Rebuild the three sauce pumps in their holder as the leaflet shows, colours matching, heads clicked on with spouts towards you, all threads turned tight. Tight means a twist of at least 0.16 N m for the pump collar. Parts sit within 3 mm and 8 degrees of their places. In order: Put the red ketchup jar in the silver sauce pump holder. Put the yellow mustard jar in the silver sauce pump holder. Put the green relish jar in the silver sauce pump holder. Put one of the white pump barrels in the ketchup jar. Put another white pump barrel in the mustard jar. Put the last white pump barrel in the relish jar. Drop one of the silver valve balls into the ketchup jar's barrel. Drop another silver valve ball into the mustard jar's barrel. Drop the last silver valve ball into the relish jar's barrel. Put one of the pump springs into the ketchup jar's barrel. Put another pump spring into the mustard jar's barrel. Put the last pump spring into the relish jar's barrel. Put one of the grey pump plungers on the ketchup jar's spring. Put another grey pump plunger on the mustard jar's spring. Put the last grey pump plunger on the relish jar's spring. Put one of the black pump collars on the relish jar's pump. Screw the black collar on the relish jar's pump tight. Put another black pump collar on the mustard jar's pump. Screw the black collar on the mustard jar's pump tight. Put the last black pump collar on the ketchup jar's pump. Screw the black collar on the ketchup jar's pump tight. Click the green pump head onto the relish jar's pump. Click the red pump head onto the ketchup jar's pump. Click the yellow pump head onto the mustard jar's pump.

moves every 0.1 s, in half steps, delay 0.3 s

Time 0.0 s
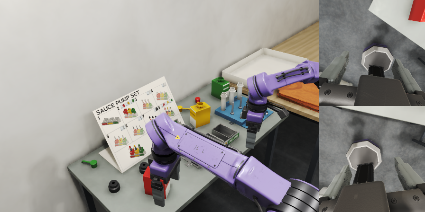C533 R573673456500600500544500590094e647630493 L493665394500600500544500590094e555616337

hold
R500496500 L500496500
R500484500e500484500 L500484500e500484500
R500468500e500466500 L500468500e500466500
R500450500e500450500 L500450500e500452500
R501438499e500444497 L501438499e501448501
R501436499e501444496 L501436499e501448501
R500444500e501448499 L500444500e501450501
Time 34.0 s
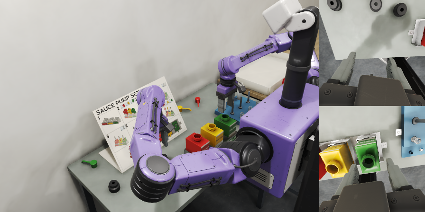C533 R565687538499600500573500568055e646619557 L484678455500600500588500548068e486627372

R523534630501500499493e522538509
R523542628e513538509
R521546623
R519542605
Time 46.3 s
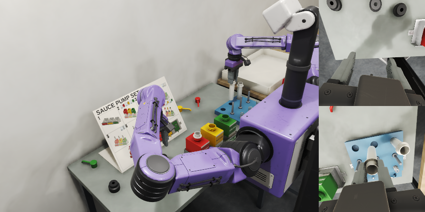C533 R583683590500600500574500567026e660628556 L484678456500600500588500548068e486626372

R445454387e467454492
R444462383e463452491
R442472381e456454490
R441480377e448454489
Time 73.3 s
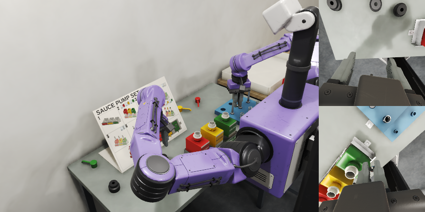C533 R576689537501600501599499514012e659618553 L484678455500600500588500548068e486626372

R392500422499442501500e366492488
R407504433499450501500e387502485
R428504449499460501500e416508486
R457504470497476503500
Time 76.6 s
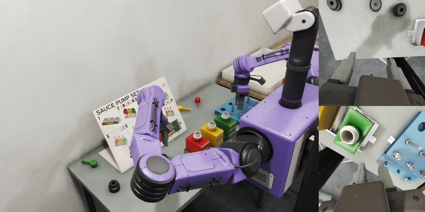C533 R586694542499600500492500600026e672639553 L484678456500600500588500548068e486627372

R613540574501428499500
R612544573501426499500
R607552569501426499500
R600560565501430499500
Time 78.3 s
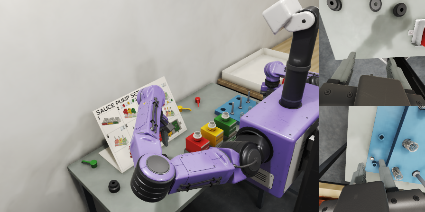C533 R628717570500600500410500543030e698668523 L484678455500600500588500548068e486626372

R501532499500500500479
R501518499
hold
R500506500500500500500
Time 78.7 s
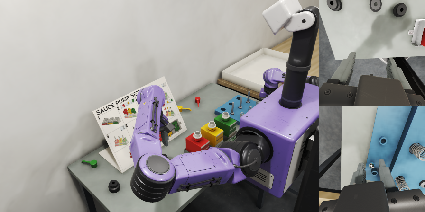C533 R628727570500600500410500543030e697669523 L484678456500600500588500548068e486626372

R500502500
R500478500500500500496
R494450497500504500500
R474422484500528500500
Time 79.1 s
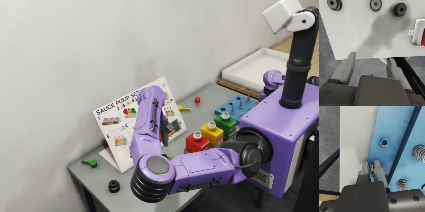C533 R628728570500600500409500543012e697669523 L484678455500600500588500548068e486626372

R450412469500554500500
R428416454499576499500
R415428448499582499500
R406440443497586500500
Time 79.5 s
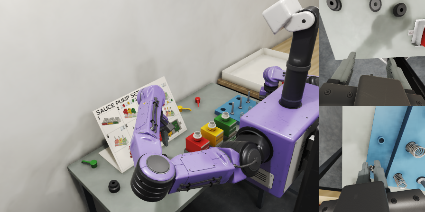C533 R626719568500600501414499551012e697665525 L484677456500600500588500548068e486626372

R402448439499586501500
R399454436499586501500
R399458436499586501500
R397460438499586501500
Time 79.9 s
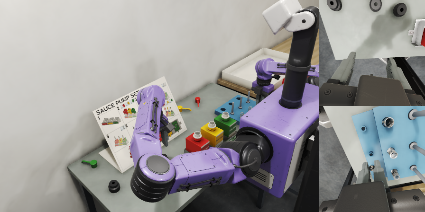C533 R613708561501600501443500582012e692657535 L484678456500600500588500548068e486626372

R396462436499586501500
R396464436499586501500
R396462436501586501500
R396462439501586501500
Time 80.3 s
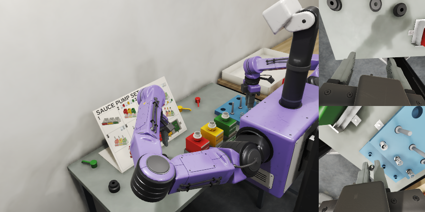C533 R595700550501600500493500600012e678645549 L484678456500600500588500548068e486626372

R399462439500582503500
R415470448499570501500
R435476461499554501500
R462486479499532501500
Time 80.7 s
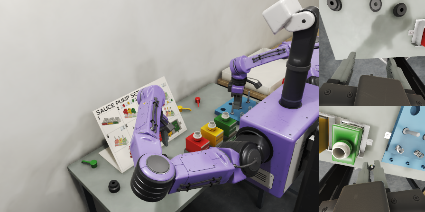C533 R576693538501600501544499590012e657629558 L484678456500600500588500548068e486626372

R483494492
R496498499500504503500
hold
hold
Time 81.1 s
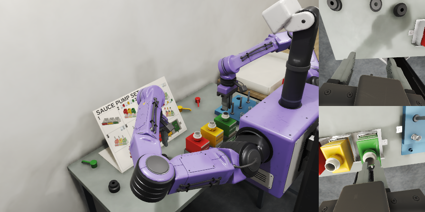C533 R564688531501600500573499568012e641617557 L484678455500600500588500548068e486626372

R500514500e497514506
R500528500
R500534500
R499528501500500500510
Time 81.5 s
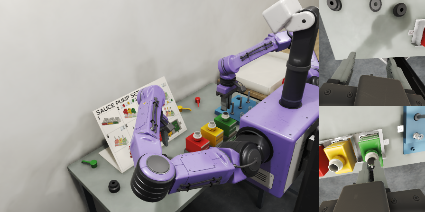C533 R563688531500600500574500567012e642617557 L484678456500600500588500548068e486626372

R500516500
R500508500
hold
hold
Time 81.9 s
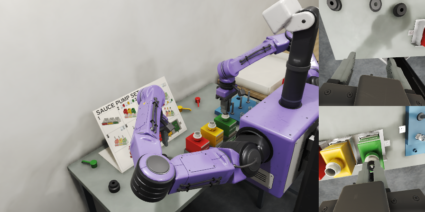C533 R563693531500600500574500567022e640620558 L484678456500600500588500548068e486627372

hold
hold
hold
hold
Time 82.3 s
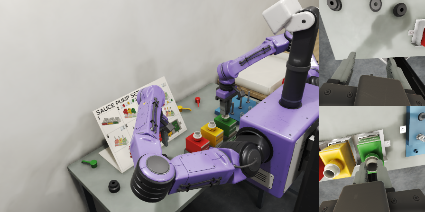C533 R563694531500600500574500567022e640620558 L484678455500600500588500548068e486627372

hold
hold
hold
R510484509
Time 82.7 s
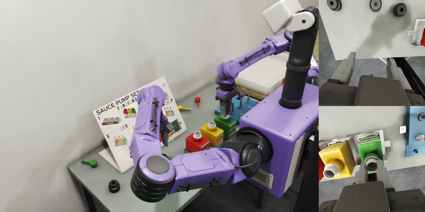C533 R563694531500600500574500567022e640620558 L484678455500600500588500548068e486627372

R524474524500500500503
R547482547
R566504564500500500505e589542499
R576524574e596560497
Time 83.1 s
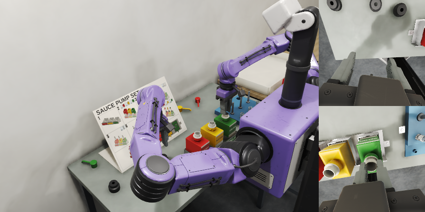C533 R564693532500600500574500567022e641620558 L484678455500600500588500548068e486627372

R578538578500500500504
R577548576
R574554574501500499503
R568562568
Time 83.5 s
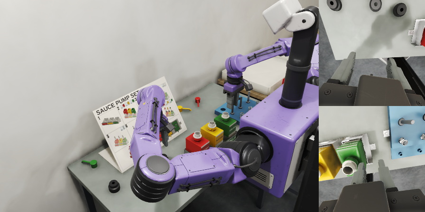C533 R577695544499600500574501567033e660629557 L484677456500600500588500548068e486626372

R560570562
R544568544
R526558525
R512534511
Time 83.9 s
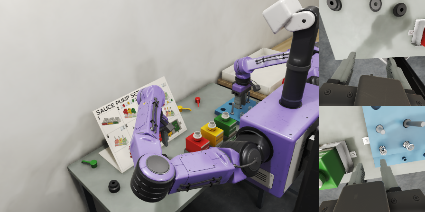C533 R588703555499600500574500567036e670637554 L484678455500600500588500548068e486626372

hold
R500504500500500500500
hold
R500500500
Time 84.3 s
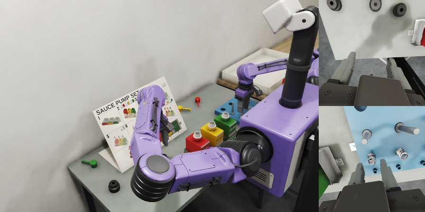C533 R592713560500600500574500567036e675642552 L484678456500600500588500548068e486626372

R500502500
R500518500
R499538499
R500544500
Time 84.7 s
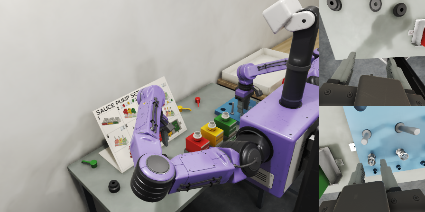C533 R592713560500600500574500567036e675643552 L484678456500600500588500548068e486626372

R500536500
R500520500
R500508500
hold
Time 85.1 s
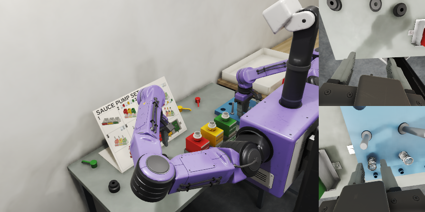C533 R592719560500600500574500567036e673643553 L484678456500600500588500548068e486626372

R500500500500500500480
hold
hold
R500500500500500500495
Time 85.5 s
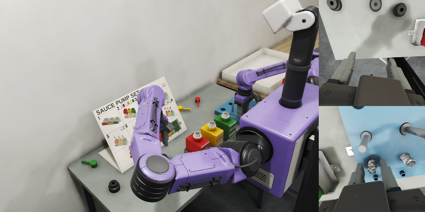C533 R592721560500600500574500567018e673643553 L484678455500600500588500548068e486626372

R500494500
R500470500
R500438500
R498404496
R495384490
R490374478e500478497
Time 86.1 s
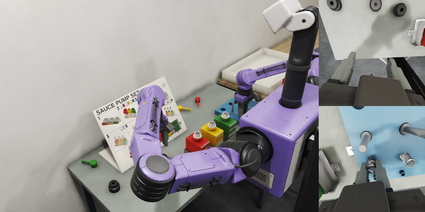C533 R592718560500600500574500567018e674643552 L484678456500600500588500548068e486626372

R484378464e489470503
R471402436
R457430413
R438456399
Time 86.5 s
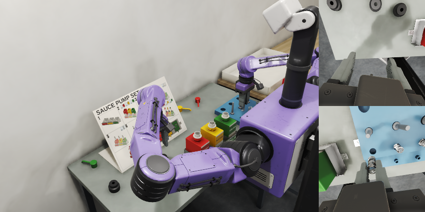C533 R591697558499600500574500567018e675639551 L484678455500600500588500548068e486626372

R422470398
R406478408e385420518
R396480418e373428510
R387482426e364438502
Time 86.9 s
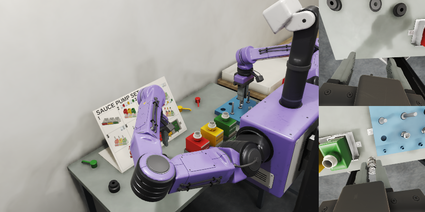C533 R585686546500600501574499567018e668631554 L484677456500600500588500548068e486626372

R386484430e363446491
R388492424e366456482
R392500417e368468473
R396506410e371476465
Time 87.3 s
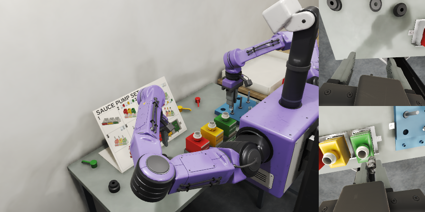C533 R565681529501600501574499567018e640614555 L484678456500600500588500548068e486626372

R400508408e374484457
R401508406e380490452
R404510409e388496445
R418510421e406502449
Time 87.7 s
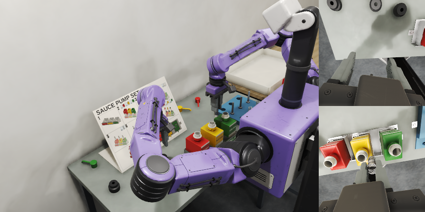C533 R546681515501600501574499567018e617609549 L484678456500600500588500548068e486626372

R437508438e431506457
R464504462
hold
hold
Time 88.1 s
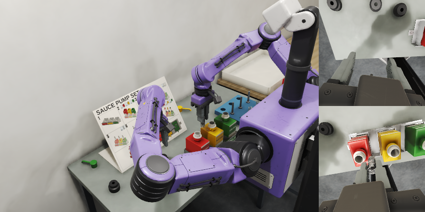C533 R532683501501600501574499567018e602608542 L484678455500600500588500548068e486626372

hold
hold
R499508499
R500516500
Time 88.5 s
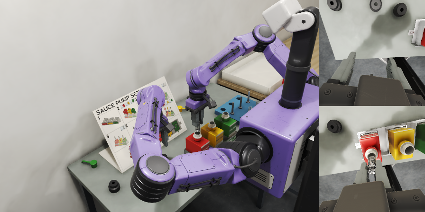C533 R527683497500600500574500567018e597609539 L484678455500600500588500548068e486627372

R500526500
R501532501
R500534500
R500534500e491518508
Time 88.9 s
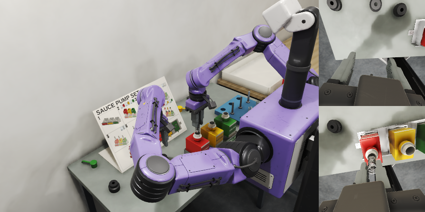C533 R527685496500600500574500567018e596610539 L484678455500600500588500548068e486627372

R500532500
R501530499
R501520501
R501510499
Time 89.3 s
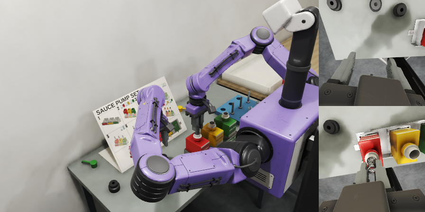C533 R527690497500600500574500567018e595612539 L484678455500600500588500548068e486627372

R500502500
hold
hold
R500498500500500500510
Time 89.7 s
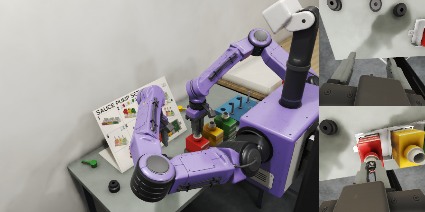C533 R527694497500600500574500567018e594614540 L484678455500600500588500548068e486626372

R500500500500500500509
hold
R500500500
R506486505
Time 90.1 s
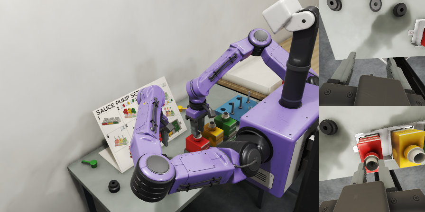C533 R527694497500600500574500567027e594613540 L484678456500600500588500548068e486626372

R516462515
R537448536e554478524
R564452560e583484542
R585470582500500500504e605496556
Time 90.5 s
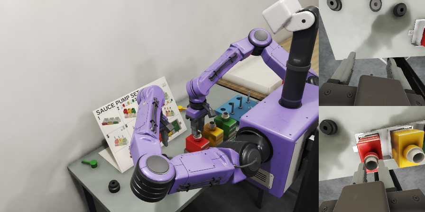C533 R527693497500600500574500567027e594613540 L484678455500600500588500548068e486626372

R596488594e618504557
R599502596e622514553
R600512595e623526545
R599518594e625534537
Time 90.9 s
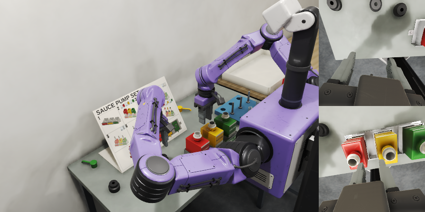C533 R538685508499600500574501567031e607610546 L484678455500600500588500548068e486627372

R599520594e628542528
R600520595e629550518
R600520595e627556508
R602522593e626562497
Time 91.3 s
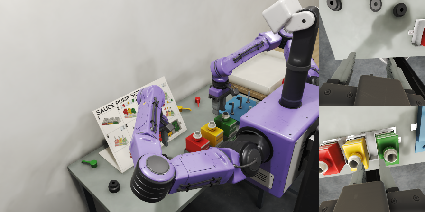C533 R556687525499600500574501567031e630614555 L484678455500600500588500548068e486626372

R599522594e621568488
R599524594500500497505e613572478
R599526594e603580472
R599530594
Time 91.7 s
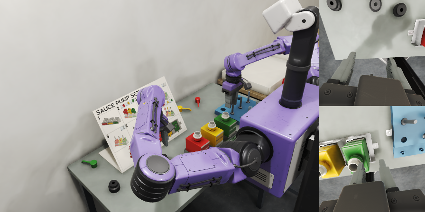C533 R576691543499600500574501567031e659627556 L484678456500600500588500548068e486627372

R597536592
R593552588
R584568580
R567578563
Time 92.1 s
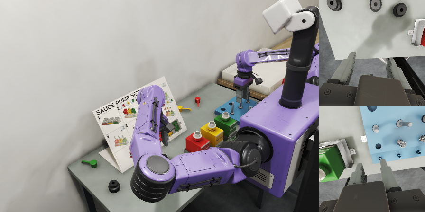C533 R591695558499600499574501567036e673638552 L484677456500600500588500548068e486626372

R546578541
R524560521
R509534508
R503512503
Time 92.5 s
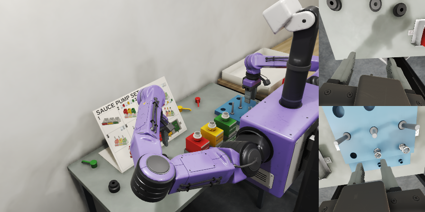C533 R604707571499600499574501567036e684649545 L484678456500600500588500548068e486626372

hold
hold
R500520500
R499538501
